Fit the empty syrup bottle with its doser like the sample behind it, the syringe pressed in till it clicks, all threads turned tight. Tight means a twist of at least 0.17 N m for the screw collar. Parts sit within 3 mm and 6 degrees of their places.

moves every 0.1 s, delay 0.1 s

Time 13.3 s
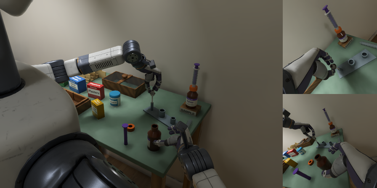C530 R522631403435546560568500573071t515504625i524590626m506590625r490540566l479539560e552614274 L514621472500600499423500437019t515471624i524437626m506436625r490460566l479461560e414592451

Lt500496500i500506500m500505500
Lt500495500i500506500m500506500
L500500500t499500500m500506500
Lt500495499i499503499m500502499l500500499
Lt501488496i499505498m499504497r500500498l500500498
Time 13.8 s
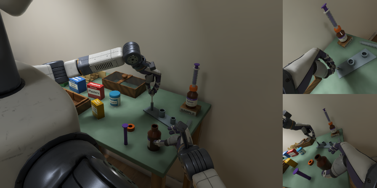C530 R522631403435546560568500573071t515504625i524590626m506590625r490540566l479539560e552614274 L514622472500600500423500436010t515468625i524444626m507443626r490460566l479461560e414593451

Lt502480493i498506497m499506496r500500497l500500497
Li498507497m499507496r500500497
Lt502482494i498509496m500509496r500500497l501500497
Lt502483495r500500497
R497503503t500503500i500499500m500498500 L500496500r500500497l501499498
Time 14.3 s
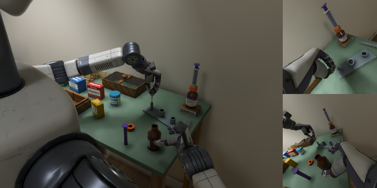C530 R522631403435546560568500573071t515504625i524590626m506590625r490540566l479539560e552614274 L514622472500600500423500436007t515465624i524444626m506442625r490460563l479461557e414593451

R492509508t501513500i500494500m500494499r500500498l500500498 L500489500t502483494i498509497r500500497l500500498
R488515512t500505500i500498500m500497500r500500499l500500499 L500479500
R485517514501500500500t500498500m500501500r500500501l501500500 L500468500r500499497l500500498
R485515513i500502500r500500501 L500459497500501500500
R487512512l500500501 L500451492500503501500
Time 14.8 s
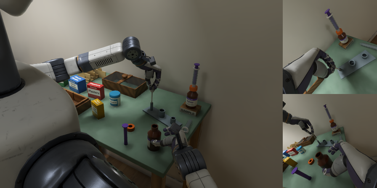C530 R518636407435546560568500573062t515510625i524587626m506586625r490540565l479539559e549620278 L514615472500600500423500436007t515465624i524445626m507442626r490460559l479460553e415590452

R491507508t500503500i500496500m500495500 L500454480500508501500r499499499l500499499
R495504504m500495500 L500464465500515500500
Ri500496500m500495500 L499479452500520500500
Rt500503500i500496500m500495500 L498491446500523500500m499510495r500499499l500499499e499499500
Rt500503500i500496500m500495500 L499498443500524500500e499501500
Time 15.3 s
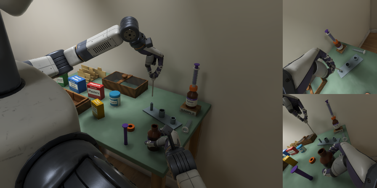C530 R514639410435546560568500573059t515509625i524584626m506583625r490540566l478539560e545624282 L514596459500600500413500451007t515465624i524445626m507442626r490459557l478459552e418583454

Rt500503500i500495500m500495500 L499501442500525500500
R500500501t500503500i500495500m500495500 L499501442499525500500
Rt500504500i500495500m500495500 L499500442499525500500
Rt500504500i500495500m500495500 L499500444499524500500
Rt500499500i500495500m500501500 L499500445500523500500
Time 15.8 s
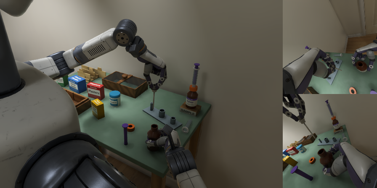C530 R514639410435546560568500573049t515513625i524577626m506577625r490540566l478539560e545624282 L513595432500600500400500490006t515465624i524445626m506442625r490458556l478458551e419585453

Rt500501500i500499500m500499500 L499500454500520500500
Rt501517498i499493499m500492498r500500499l501500499 L499500466499515500500
R500501500t502534492i498485496m500484495r500500497l501500497 L500500480499509500500
Rt504544486i498479494m500479493 L500501491
R500502500r500500497l501500497
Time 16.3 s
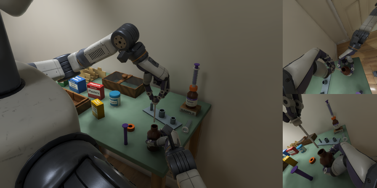C530 R514639410435546560568500573045t515515625i523574626m506575625r490540565l479539559e545624282 L513595411500600500402500520006t515465624i524445626m506442625r490458556l478458551e426586451

R500503500t504543485i498477494m499478492r500500497l501501497
R500503500t503543485
Rr500500497l500500498
Rr500501497l500500498
hold
hold
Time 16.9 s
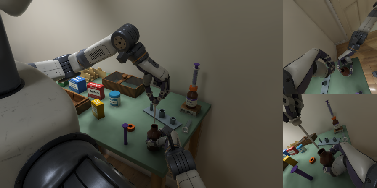C530 R514639410435546561568499573044t516516625i524574625m506575625r490540559l479540553e545625282 L513595411500600500402500521006t515465624i524445626m506442625r490458556l478458551e426587451

Rr500501498l500501498 L500509499499500500500
L500519499
L500532499499500500500
Rr499501499l500501499 L500538500
L500542500t503483494i497510496m499509496r500499500
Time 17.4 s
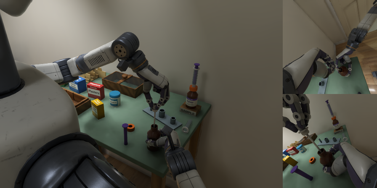C530 R514639410435546561568499573044t516516625i524574625m506575625r490541557l478541551e545625282 L513604410500600499402501520006t515465624i524445626m506442625r490458556l478458551e424590451

L500539500
L500530500
L500520500
L501513500
L501511500
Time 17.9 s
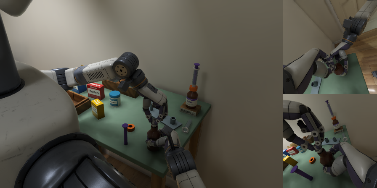C530 R514639410435546561568499573044t516516625i524574625m506575625r490542556l478541551e545625282 L513619410500600499402501521006t515465624i523445626m506443625r490457556l478458551e419599448

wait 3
L500501501
hold
hold
Lt502492497i499505498m500505498
L500500500t499500500i500501500m500501500
Lt500502500i500498500m500498500
Lt500504500i500496500m500496500
Lt500510499i500487499m500490499r500501502l500501501
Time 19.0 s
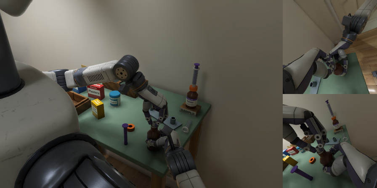C530 R514639410435546561568499573044t516516625i524574626m506575625r490542556l478541551e545625282 L513621410500600499402501520010t515467624i524443626m506441626r490457556l478458551e418600448

L500499501t500502500i500496500m500498500r500502504l500500503
L500493501t500510500i500488500m500489500r500501504l500500503
L499485502500499500500t500512500i500487500m500487500l500501503
L494475508500495500500r500502504l501503504
Rt501542485r500501499 L487470517500490500500t500507500m501493500
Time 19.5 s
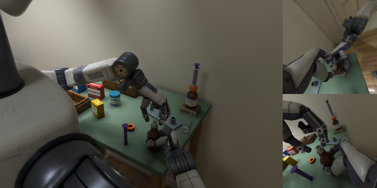C530 R514639410435546561568499573044t516516625i524574626m506575625r490542556l478541551e545625282 L512617411500600499402501520039t515480624i524426626m506426625r490459560l478459555e418599448

L476477529500483500500r500502503l501501504
L467491539500478500500r500500502l501500502
L463502543500475501500
L464510542501475501500r500499501l500500501
L470522536501478501500r500499501
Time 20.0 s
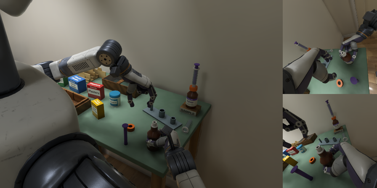C530 R514639410435546561568499573044t516516624i524574625m506575625r490543556l478541551e545625282 L499610427501600499401500487048t515485624i524422626m507422625r490461565l479461559e404593451

L476536529501482501500r500499501e461503493
L484548520500487501500e470508491
L491551511500491500500
L497545504500495500500
L500532501
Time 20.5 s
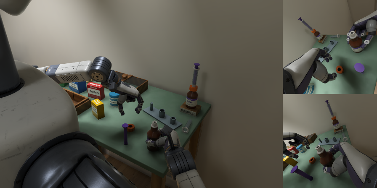C530 R514639410435546561568499573044t516516624i524574625m506575625r490543556l478541551e545624282 L489630437500600499407500463048t515485624i524422626m507422625r490460566l479461560e387596448

L501517500501499500500
hold
L500501500
hold
hold
L500509499
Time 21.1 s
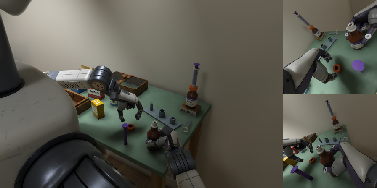C530 R514639410435546561568499573044t516516624i524574625m506575625r490543556l478541551e545624282 L489636438500600500408500461048t515485624i524422626m507422625r490460566l479461560e386599446

L500517499
L500522499
L500520500t500495500i500505500m500505500
L500519500
L500516500i500505500m500505500
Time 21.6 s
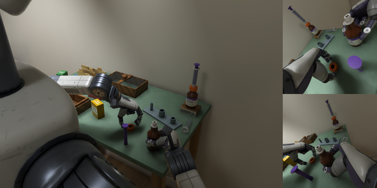C530 R514639410435546561568499573044t516516624i524574625m506575625r490543556l478541551e545624282 L489644437500600500408500461044t515483624i524424626m507424625r490460566l479461560e385601445

L500510500t500496500i500506500m500505500
Lt500496500i500505500m500505500
Li500506500m500505500
Lt500496500i500506500m500505500
Lt501500500i500501500m500501500
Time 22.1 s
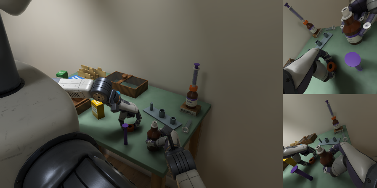C530 R514639410435546561568499573044t516516624i524574625m506575625r490543556l478541551e545624282 L489647437500600500408500461032t515478624i524432626m507431626r490460566l479461560e385603444

Lt501489498i499504498m500504498r500500499l500500499
L501501501t502478494i498509497m499509496r500500497l501500497
Lt502470491i498514496m499513495
Lt502472491r500500497l501499497
Li498515496m500514495r500500497l501499497
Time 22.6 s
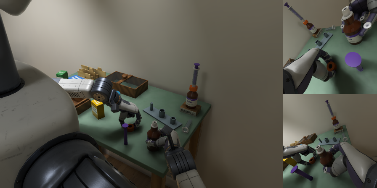C530 R514639410435546561568499573044t516516624i524574625m506575625r490543556l478541551e545624282 L489647437500600500408500461028t515475624i524433625m506433625r490460563l479461557e385603444

hold
L500497500r500500497l500500498
L500492500r500500497l500500498
L500479500
L500465500r500499498l500499498
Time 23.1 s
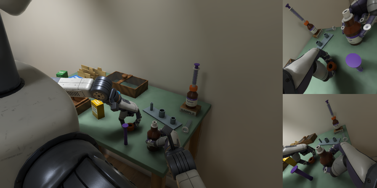C530 R514639410435546561568499573044t516516624i524574625m506575625r490543556l478541551e545624282 L489645437500600500408500461027t515476624i524433625m506433625r491460559l479460553e385603444

L502453498
L504447496e514482512
L511448489499498500500r499499499l500499499
L518454481499496500500
L526466471499494501500
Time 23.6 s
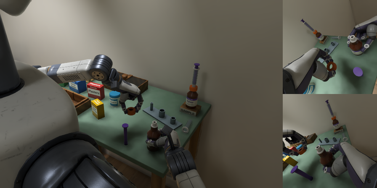C530 R514639410435546561568499573044t516516624i524574625m506575625r490543556l478541551e545624282 L492622434500600500408500460027t515476624i524433625m506433625r490458557l478459551e390596449

L532478464500492501500r500499499
L535489460500491500500
L536497459500491500500
L532501464500492500500
L525503472501494500500
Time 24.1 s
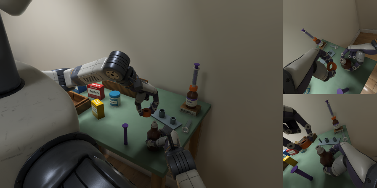C530 R514639410435546561568499573044t516516624i524574625m506575625r490543556l478541551e545625282 L507614416500600499415500448027t515476624i524433625m506433625r490458556l478459551e420599448

L515502483
L507501492500499500500
hold
L500501501
hold
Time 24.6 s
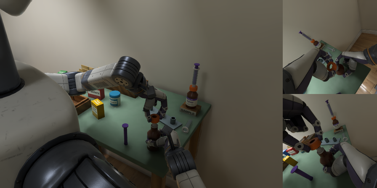C530 R514639410435546561568499573044t516516624i524574625m506575625r490543556l478541551e545625282 L513615410500600500417500444027t515476624i524433625m506433625r490458556l478459551e433600444

hold
hold
Lt501473491r500499500
hold
hold
L501504500
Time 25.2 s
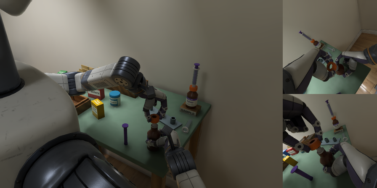C530 R514639410435546561568499573044t516516624i524574625m506575625r490543556l478541551e545624282 L513615410500600500417500444027t514475624i524434625m506433625r490457556l478459551e432601444

L502507500
L502510501e496502500
L501510501e495502501
L500512501e495503500
Ri497477493m500478493 L500512499
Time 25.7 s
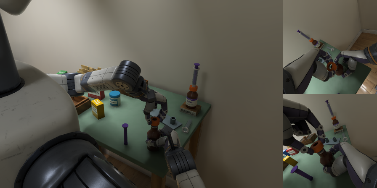C530 R514639410435546561568499573044t516516624i524574625m506575625r490543556l478541551e545624282 L513619411500600500417500444027t514475624i524434625m506433625r490457556l478459551e431601444

L500512500
L500511500
hold
L500503501
hold
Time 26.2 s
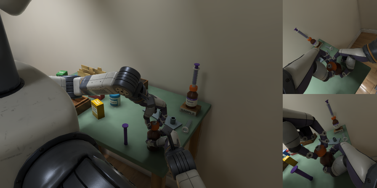C530 R514639410435546561568500573044t516516624i524574625m507575625r490543556l478541551e545624282 L513623410500600500417500444027t514476624i524434625m506433625r490457556l478459551e429604443

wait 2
L500503501499521500500t503469489i498516495m499515494
L500503501499542500500t503468488i498517494m499516494
L499503501500555500500
L499503501500557500500
L500503501500558500500
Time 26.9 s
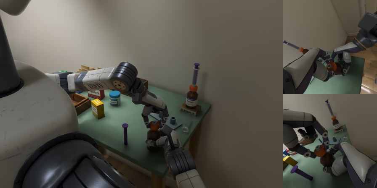C530 R514639410435546561568500573044t516516624i524574625m507575625r490543556l478541551e545624282 L513623410500600500401500485027t514475624i524434625m506433625r490457556l478459551e421601447

L500503501499558500500
L500503502499558500500
L500503502499558500500
L500503501500558500500
L500503501500557500500
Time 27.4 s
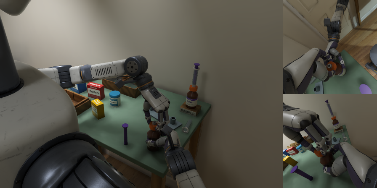C530 R514639410435546561568500573044t516516624i524574625m507575625r490543556l478541551e545624282 L513623410500600500432500573027t515475624i524434625m506433625r490457556l478459551e423595449

L500503501500558501500
L500503501500558501500t502475492i498513496m500512496
L500503501500558501500t500492498i499504499m500504499e547476487
L500502501500555501500t500501500i500499500m500499500e541461491
L501502502500537501500t500503500i500497500m500497500e526463496
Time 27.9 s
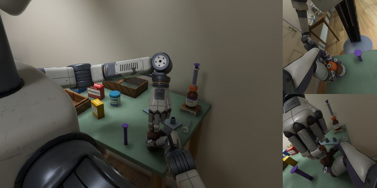C530 R514639410435546561568500573044t516516624i524574625m507575625r490543556l478541551e545624282 L513623410500600500521500598028t515476624i524434625m506433625r490457556l478459551e444590444

L501501501500512500500t500504500i500495500m500495500
L500500501500481500500t500506500i500492500m500493500r500502503l500500503e485495510
L500498501500456500500t500504500i499493500m501494500r500501503l500501503
L500499501500442500500t500501500i499497500m501497500r500502506l501502506
L500499501499438499500
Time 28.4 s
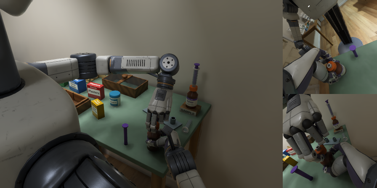C530 R514639410435546561568500573044t516516624i524574625m507575625r490543556l478541551e545625282 L513624410500600501525499597042t515482624i524425625m506425625r490458558l478459553e444581446

L500499500499438499500m500501500l500500503
L500498500500439499500r500500502l500500502
L500499500500442499500r500500502l500500502
Rt503543485m498478493 L501499499499446499500
L501500499499448499500r500500502e481514499
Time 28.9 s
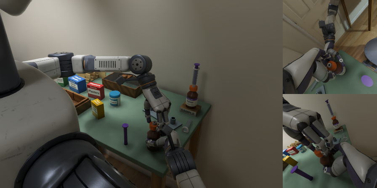C530 R514639410435546561568500573044t516516624i524574625m507575625r490543556l478541551e545624282 L513623411499600501431499572041t515481624i523425625m506425625r490459564l479460558e421583453

L501500499500448499500e493535491
L500500500500446500500r500501501e505545485
L501500500500442500500
L501500501500439500500t500496500i500505500m500505500
L501500501500438500500
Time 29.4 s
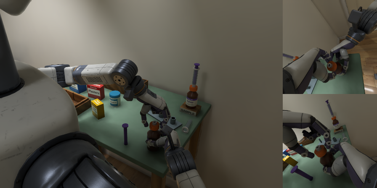C530 R514639410435546561568499573044t516516624i524574625m506575625r490543556l478541551e545624282 L513623410500600500400500490041t515481624i523425625m506425625r490460566l479460559e419596449

L500500500500446500500t500496500i500505500m500505500
L500500499501468501500t500497500i500505500m500505500
L500501500501487501500t500502500i500505500m500505500
L500501501t500501500i500501500m501500500
Lt501489498i499504499m500504498r500500499
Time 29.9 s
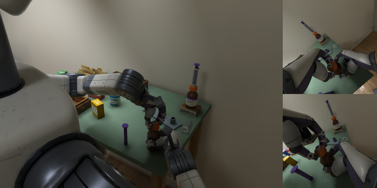C530 R514639410435546561568499573044t516516624i524574625m506575625r490543556l478541551e545624282 L513623410501600500430500428032t514478624i524432626m506432626r490460566l479460559e434601443

L500501500500502501500t503476494i499510497m499510496r500500497l500500498
L500501500500519501500t504464487i498518494m499517493
L500501501500541501500t505461484i498520493m499519492r500500497l501500497
L499501501500557500500t505461484i497522493m499519492r500500497
L499501500500562500500m499519492r500500497l501499498
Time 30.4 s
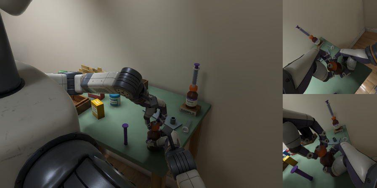C530 R514639410435546561568499573044t516516624i524574625m506575625r490543556l478541551e545624282 L513623410499600500416500447027t515475624i524433625m506434625r490460563l479460557e429600446

L500501500499561500500r500500497l500500498e473480513
L500501500499559500500t504462484i497523492r500500497l500500498e485468514
L500501500499556500500e497467512
L500501501499553500500r500499498l500499498
L500501501499553500500
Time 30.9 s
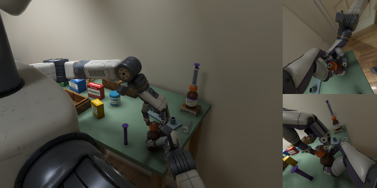C530 R514639410435546561568499573044t516515624i524574625m506575625r490543556l478541551e545625282 L513623410500600501409499542027t515475624i523433626m505434625r491460559l479460554e417588452

L500501501499557500500
L500501501499560500500t503461484r499499499l500499498
L500501500500562501500
L500501500500562501500t501473491i498515495m500512495l500500499e552490483
L500501500500562501500t500494499i500504499m500503499r501500500l500501501
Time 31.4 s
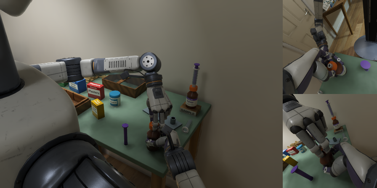C530 R514639410435546561568499573044t516515624i524574625m506575625r490543556l478541551e545625282 L513623411501600500482500598027t515475624i523433626m505434625r490459557l478459551e434587449

Rt501543485 L500501501500555500500t501502500i500498500m500499500r501501501e544483482
L500501501500535500500t501504500i500497500m500497500
L500500501501507500500t500506500i500494500m500494500r500500501l501500501e506491499
L500501501500475500500t500506500i500493500m501492500r499500503l501501504e480497512
L500500501500452500500t500503500i500496500m501494500r499501504l500501503
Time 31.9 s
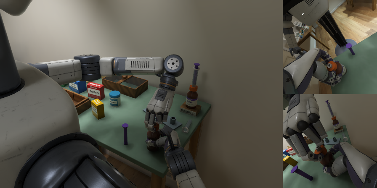C530 R514639410435545561568499573044t516515624i524574625m506575625r490543556l478541551e545625282 L513623410500600500549500587035t515479624i523429626m505430625r491460558l478459552e450581443

L500501501500439500500m501498500e449512521
L500500500500438500500t500499500i500501500r500500505l500500502
L500500500499437499500
L500499500499438499500
L500499499499442499500r500500502l500500502
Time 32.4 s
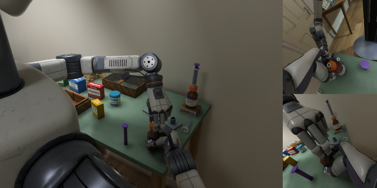C530 R514639410435546561568499573044t516515624i524574625m506575625r490543556l478541551e545625282 L513624411499600501461499592042t515482624i523425626m506425625r490460564l478460557e429584451

L501499498499446499500r500500501
L501500498500448499500e483513499
L501500499500448499500l501500501e495536490
L501501500500445500500e507544485
L501500501500441500500
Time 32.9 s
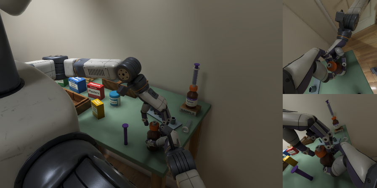C530 R514639410435546561568499573044t515515624i524574625m506575625r490543556l478541551e545624282 L513624410499600500403499525042t515482624i523425626m506425625r490460566l478461559e417589452

L501500501500438500500t500496500i500506500m500505500
L501500500500438500500
L501500499501451500500t500496500i500506500m500505500
L500500500501473500500t500496500i500506500m500505500
L500500501t500501500i500506500m500505500
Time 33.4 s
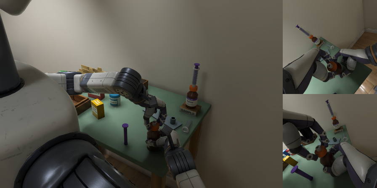C530 R514639410435546561568499573044t515515624i524574625m506575625r490543556l478541551e545624282 L513623410501600499425500434033t515479624i523431626m506430625r490460566l479461559e432601444

Li500501499m500505500
Lt500491499i499505499m500503499
L500501499500504501500t502474493i498512496m500509496r500499498l500500498
L500501500500523501500t504462486i498518494m499515493r500500497
L500501500500545501500t503470490i498515495m499512495l501500497
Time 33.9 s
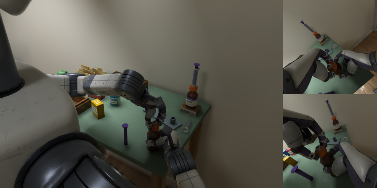C530 R514639410435545561568499573044t515515624i524574625m506575625r490543556l478541551e545624282 L513623410500600500429500429029t515477624i524434626m506433625r490460566l479460559e434601443

L499501501500558500500t503472491i498515495r500500497
L499501501499561500500t503468488i497517494m500514494r500500497l501499498
L500501501499559500500t503465486i497520493m500516493r500500497l500500498e474479513
L500501501499557499500t504462484i497522492m500518492r500500497l500500498
L500500501499554499500l500500498
